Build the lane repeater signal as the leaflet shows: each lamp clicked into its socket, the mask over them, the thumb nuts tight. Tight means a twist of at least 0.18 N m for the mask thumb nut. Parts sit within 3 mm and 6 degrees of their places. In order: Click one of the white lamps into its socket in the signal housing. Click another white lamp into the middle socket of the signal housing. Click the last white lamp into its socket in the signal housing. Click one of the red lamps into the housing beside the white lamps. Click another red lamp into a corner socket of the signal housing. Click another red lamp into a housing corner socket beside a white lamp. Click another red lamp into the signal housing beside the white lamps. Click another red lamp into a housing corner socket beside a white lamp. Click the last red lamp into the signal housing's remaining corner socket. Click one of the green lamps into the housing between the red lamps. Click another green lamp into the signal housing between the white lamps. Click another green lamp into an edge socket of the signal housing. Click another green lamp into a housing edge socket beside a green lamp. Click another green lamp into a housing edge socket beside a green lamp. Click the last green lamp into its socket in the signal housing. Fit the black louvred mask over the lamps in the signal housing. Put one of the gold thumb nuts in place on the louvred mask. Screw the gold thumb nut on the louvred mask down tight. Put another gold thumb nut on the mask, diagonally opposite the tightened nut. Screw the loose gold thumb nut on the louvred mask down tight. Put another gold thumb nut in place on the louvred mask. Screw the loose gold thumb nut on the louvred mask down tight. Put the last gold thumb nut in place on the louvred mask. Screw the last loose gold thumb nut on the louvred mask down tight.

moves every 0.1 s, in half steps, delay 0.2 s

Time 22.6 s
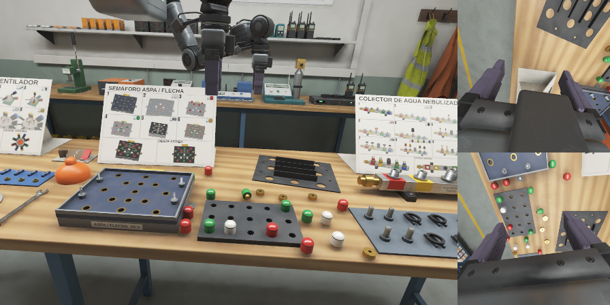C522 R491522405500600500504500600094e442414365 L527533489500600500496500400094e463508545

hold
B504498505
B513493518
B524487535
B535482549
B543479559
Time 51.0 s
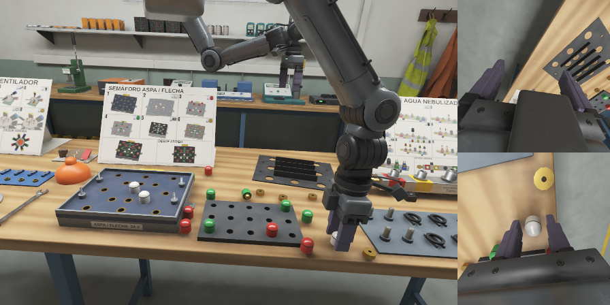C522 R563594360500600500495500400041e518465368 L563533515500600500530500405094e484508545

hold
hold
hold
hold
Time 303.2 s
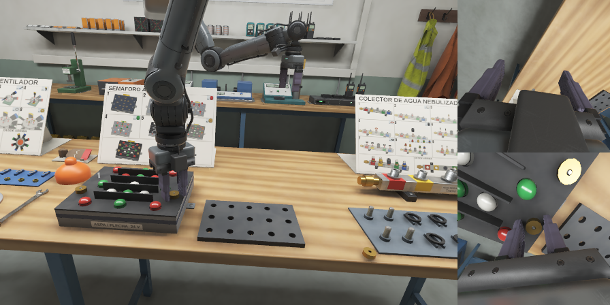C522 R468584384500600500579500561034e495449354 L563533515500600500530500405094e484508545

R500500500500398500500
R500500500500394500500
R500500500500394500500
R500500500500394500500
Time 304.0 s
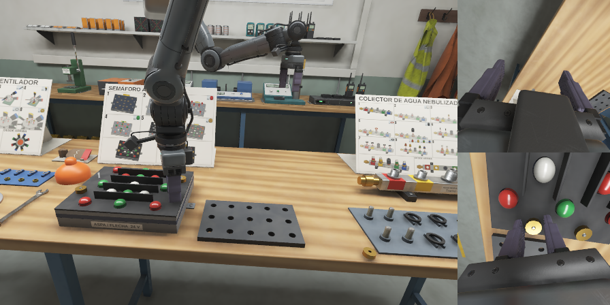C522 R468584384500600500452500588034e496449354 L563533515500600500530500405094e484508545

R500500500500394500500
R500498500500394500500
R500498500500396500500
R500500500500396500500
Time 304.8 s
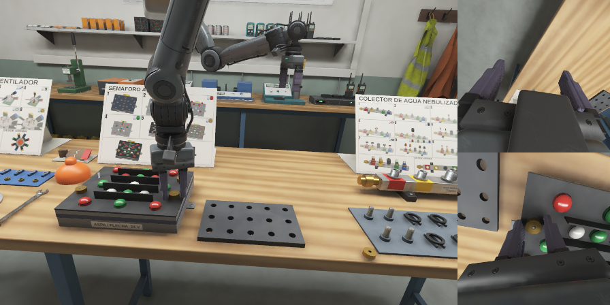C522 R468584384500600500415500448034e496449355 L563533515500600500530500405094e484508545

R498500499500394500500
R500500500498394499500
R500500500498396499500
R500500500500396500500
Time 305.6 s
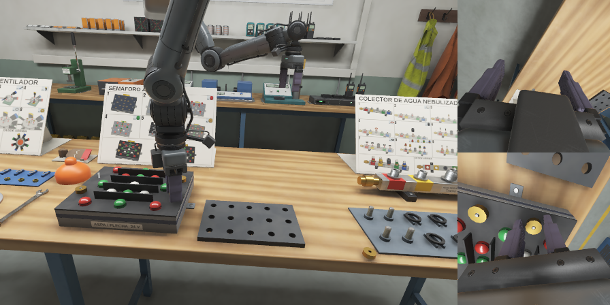C522 R468584384501600500555500417034e496449355 L563533515500600500530500405094e484508545

R500500500500440500500
R501500498500480500500
R500500500
R500500500500500500466
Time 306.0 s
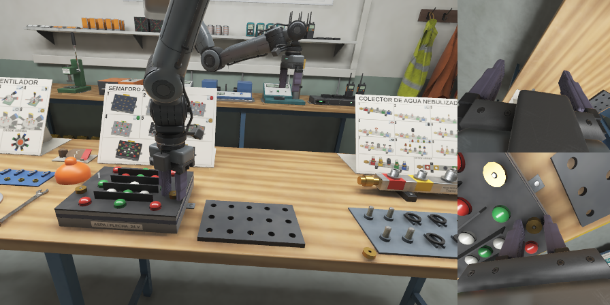C522 R468584384500600500592500460034e496449355 L563533515500600500530500405094e484508545

hold
hold
hold
R500500500500508500500
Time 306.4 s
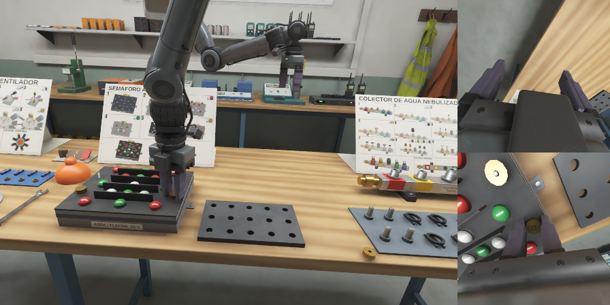C522 R468584384500600500592500460025e496449355 L563533515500600500530500405094e484508545

R500500500500546500500
R500500500500584500500
R500500500500602500500
R500500500500604500500
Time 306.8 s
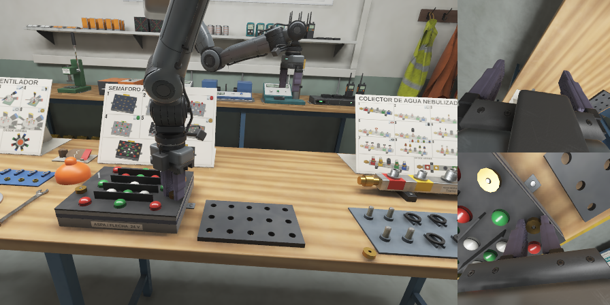C522 R468584384500600500566500425025e496449355 L563533515500600500530500405094e484508545

R500500500500606500500
R500500500502606501500
R500500500502604501500
R500500500500604500500
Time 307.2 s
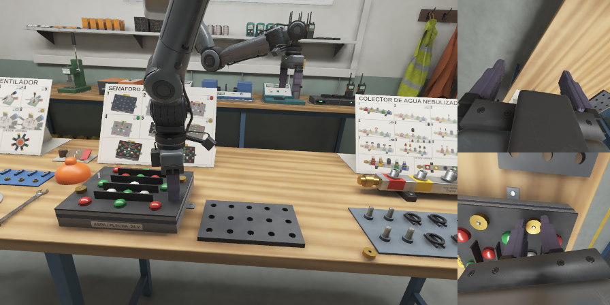C522 R468584384500600500502500400025e496449355 L563533515500600500530500405094e484508545

R500500500500606500500
R500500500500606500500
R500500500500606500500
R500500500500606500500
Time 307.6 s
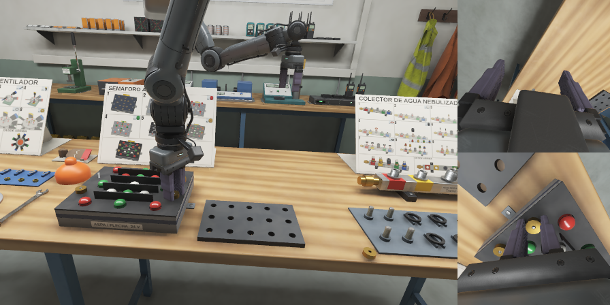C522 R468584384500600500429500429025e496449355 L563533515500600500530500405094e484508545

R500500500500604500500
R500500500500604500500
R500500500500606500500
R498500499500606500500
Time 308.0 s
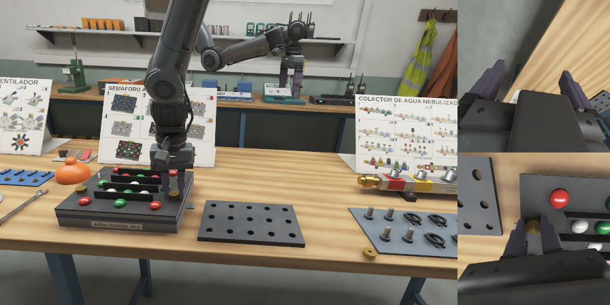C522 R468584384500600500400500502025e496449355 L563533515500600500530500405094e484508545

R498500499500606500500
R498500499500606500500
R498500499500604500500
R498500499500604500500
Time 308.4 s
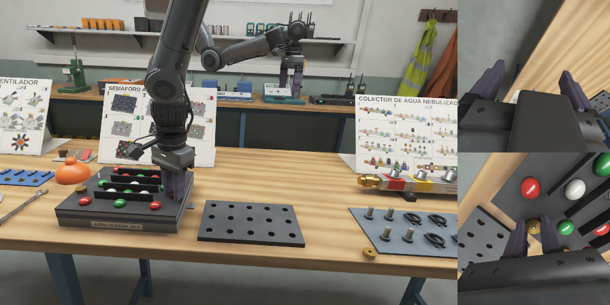C522 R468584384500600500440500580025e496449354 L563533515500600500530500405094e484508545

R498500499500606500500
R498500499500606500500
R498500499500604500500
R498500499500604500500
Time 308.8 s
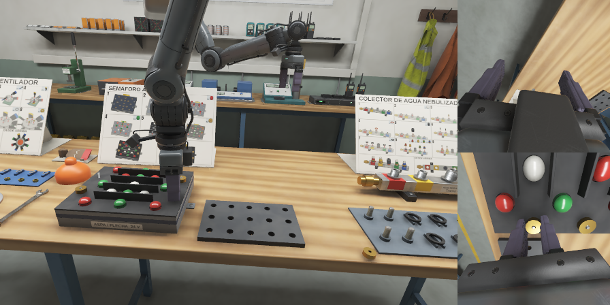C522 R468584384500600500506500600025e496449354 L563533515500600500530500405094e484508545

R498500499500606500500
R500500500500598500500
R500500500500560500500
R500500500500522500500
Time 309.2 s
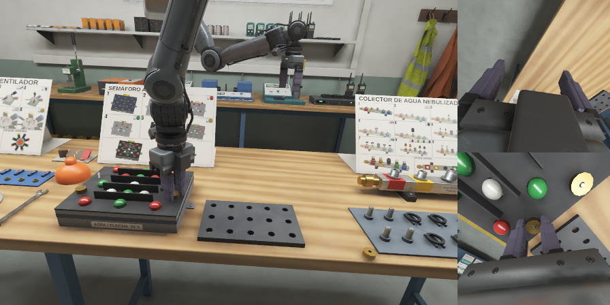C522 R468584384500600500575500567025e495449354 L563533515500600500530500405094e484508545

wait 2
R500500500500498500515
R500500500500500500509
R500500500500500500500
hold
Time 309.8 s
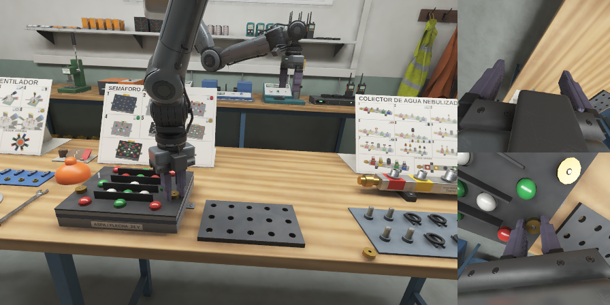C522 R468584384500600500580500559025e495449354 L563533515500600500530500405094e484508545

hold
hold
R500500500500492500500
R500500500500456500500
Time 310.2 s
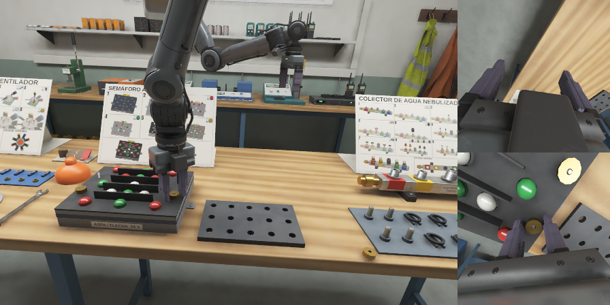C522 R468584384500600500580500559034e495449354 L563533515500600500530500405094e484508545

R500500500500416500500
R500500500500398500500
R500500500500394500500
R500500500500394500500
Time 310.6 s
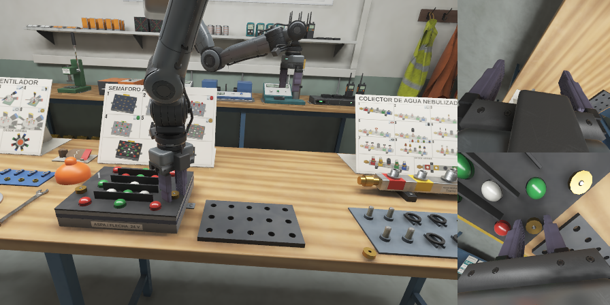C522 R468584384500600500548500588034e495449354 L563533515500600500530500405094e484508545

R500500500500396500500
R500500500500396500500
R500500500500394500500
R500500500500394500500
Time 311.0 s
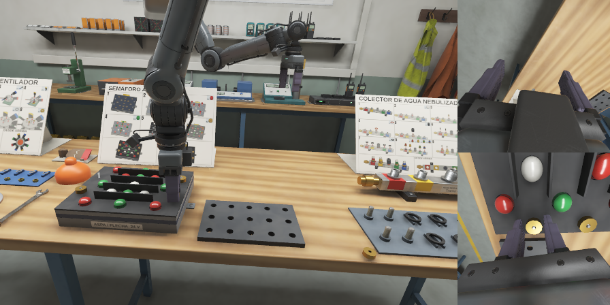C522 R468584384500600500470500595034e496449354 L563533515500600500530500405094e484508545

R500500500500396500500
R500500500500396500500
R500500500500394500500
R500500500498394499500
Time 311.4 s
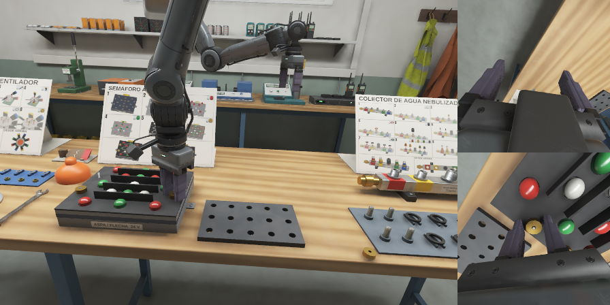C522 R468584384500600500411500545034e496449355 L563533515500600500530500405094e484508545

R500500500498396499500
R499500502500396500500
R500500500500394500500
R500500500500394500500
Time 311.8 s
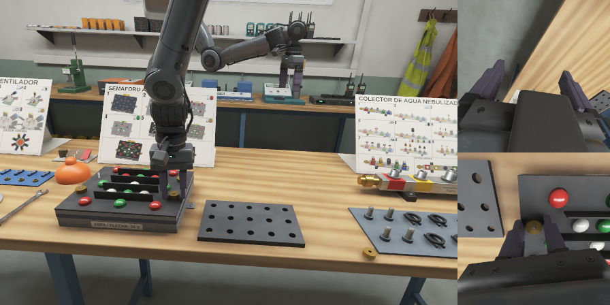C522 R468584384500600500406500466034e496449355 L563533515500600500530500405094e484508545

R500500500500396500500
R500500500500396500500
R500500500500394500500
R498500499500394500500
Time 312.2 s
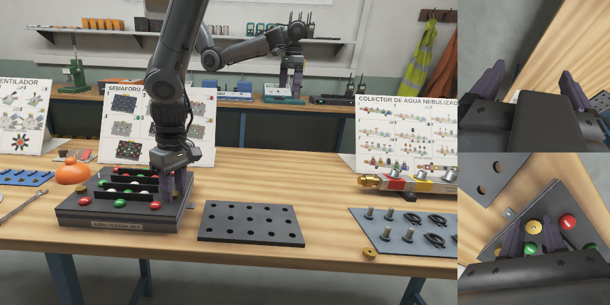C522 R468584384500600500459500409034e496449355 L563533515500600500530500405094e484508545

R500500500500396500500
R500500500500396500500
R500500500500394500500
R500500500500394500500
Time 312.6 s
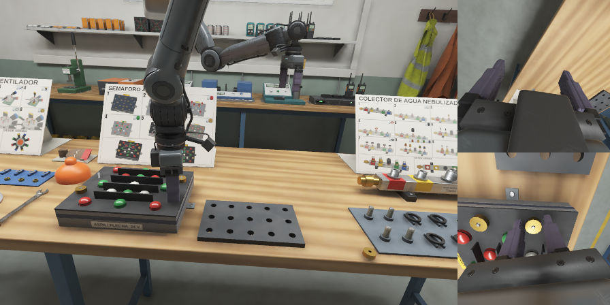C522 R468584384500600500547500412034e496449355 L563533515500600500530500405094e484508545

R500500500500402500500
R500500500500440500500
R500500500500480500500
hold
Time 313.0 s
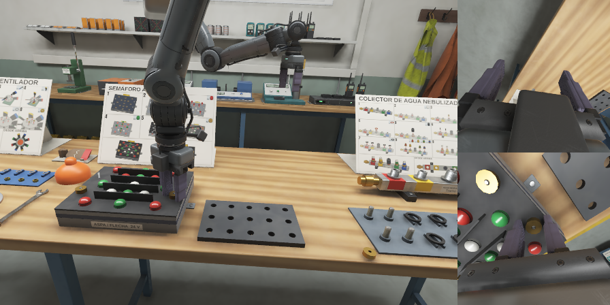C522 R468584384500600500590500457034e496449355 L563533515500600500530500405094e484508545

R500500500500500500466
hold
hold
hold
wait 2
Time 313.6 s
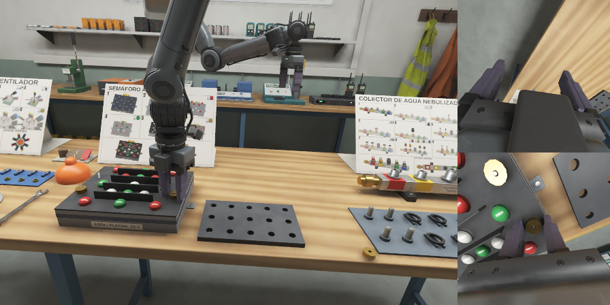C522 R468584384500600500592500460025e496449355 L563533515500600500530500405094e484508545

R500500500500508500500
R500500500500546500500
R500500500500584500500
R500500500500602500500
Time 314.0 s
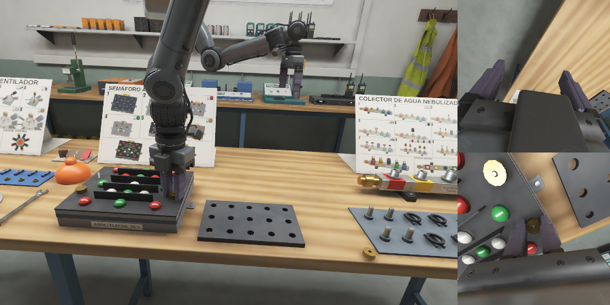C522 R468584384500600500585500447025e496449355 L563533515500600500530500405094e484508545

R500500500500606500500
R500500500500604500500
R500500500500604500500
R500500500500606500500
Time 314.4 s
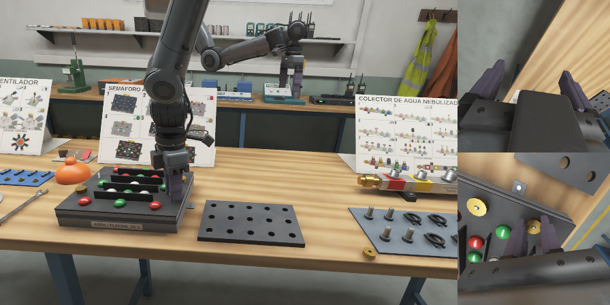C522 R468584384500600500531500405025e496449355 L563533515500600500530500405094e484508545

R500500500500606500500
R500500500500604500500
R500500500500604500500
R500500500500606500500
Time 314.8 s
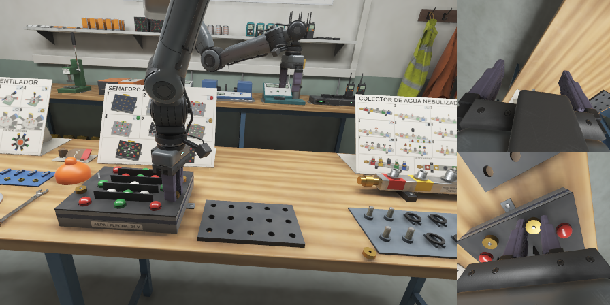C522 R468584384500600500445500417025e496449355 L563533515500600500530500405094e484508545

R501500498500606500500
R501500498500606500500
R501500498500606500500
R498500499500604500500
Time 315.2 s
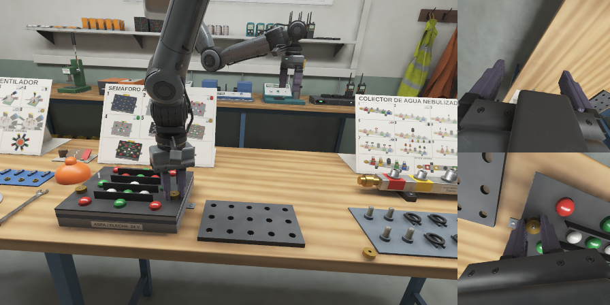C522 R468584384500600500404500472025e496449355 L563533515500600500530500405094e484508545

R498500499500604500500
R498500499500606500500
R498500499500606500500
R498500499500604500500
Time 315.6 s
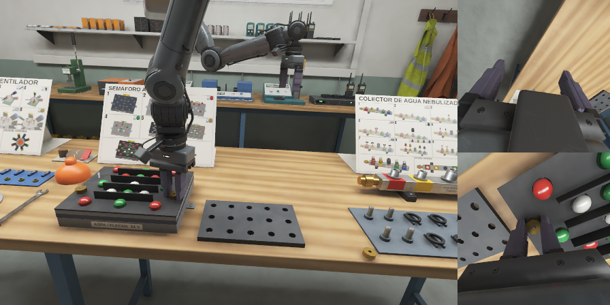C522 R468584384500600500413500550025e496449354 L563533515500600500530500405094e484508545

R498500499500604500500
R498500499500606500500
R498502499500606500500
R498502499500606500500
